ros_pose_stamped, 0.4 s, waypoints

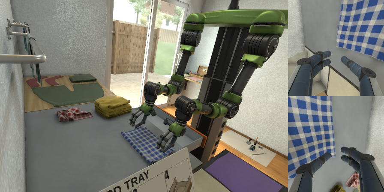R 619 -97 901, 67 0 -74, 74 0 67, 25, tips 0 -22 145, 12 21 147, -12 20 146. L 619 138 901, 67 0 -74, -74 0 -67, 25, tips 0 21 145, 12 -21 146, -12 -20 146. Base. Camera 1097 500 1382, -61 -70 -36, -78 62 12
right_pose: {position: {x: 0.6193, y: -0.0974, z: 0.9013}, orientation: {x: 0.659, y: 0.661, z: 0.252, w: 0.254}}
right_gripper: {position: 0.0247}
right_thumb: {thumb_x: 0.0000, thumb_y: -0.0215, thumb_z: 0.1453}
right_index: {index_x: 0.0115, index_y: 0.0205, index_z: 0.1469}
right_middle: {middle_x: -0.0115, middle_y: 0.0200, middle_z: 0.1464}
left_pose: {position: {x: 0.6191, y: 0.1383, z: 0.9008}, orientation: {x: -0.660, y: 0.660, z: -0.255, w: 0.253}}
left_gripper: {position: 0.0246}
left_thumb: {thumb_x: 0.0000, thumb_y: 0.0213, thumb_z: 0.1453}
left_index: {index_x: 0.0115, index_y: -0.0205, index_z: 0.1462}
left_middle: {middle_x: -0.0115, middle_y: -0.0202, middle_z: 0.1464}
base: {forward: 0.0000, left: 0.0000, turn_left: 0.000}

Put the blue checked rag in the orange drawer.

right_pose: {position: {x: 0.6221, y: -0.1002, z: 0.9045}, orientation: {x: 0.703, y: 0.627, z: 0.244, w: 0.232}}
right_gripper: {position: 0.0481}
right_thumb: {thumb_x: 0.0000, thumb_y: -0.0365, thumb_z: 0.1453}
right_index: {index_x: 0.0115, index_y: 0.0355, index_z: 0.1469}
right_middle: {middle_x: -0.0115, middle_y: 0.0360, middle_z: 0.1464}
left_pose: {position: {x: 0.6094, y: 0.1323, z: 0.9039}, orientation: {x: -0.701, y: 0.629, z: -0.246, w: 0.229}}
left_gripper: {position: 0.0477}
left_thumb: {thumb_x: 0.0000, thumb_y: 0.0363, thumb_z: 0.1453}
left_index: {index_x: 0.0115, index_y: -0.0355, index_z: 0.1462}
left_middle: {middle_x: -0.0115, middle_y: -0.0352, middle_z: 0.1464}
